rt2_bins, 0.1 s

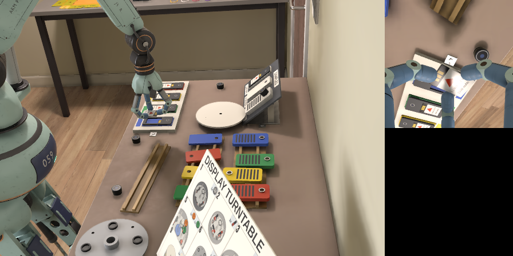R 369 193 85, 0 -1 -100, -99 10 0, 35, tips 0 -25 132, 23 12 133, -23 12 133. Base. Camera 729 -1027 803, -16 83 -53, 99 13 -10

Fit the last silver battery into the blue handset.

0 126 142 119 128 128 133 219 128 128 128 128 128 128 128 128 128 128 128 128
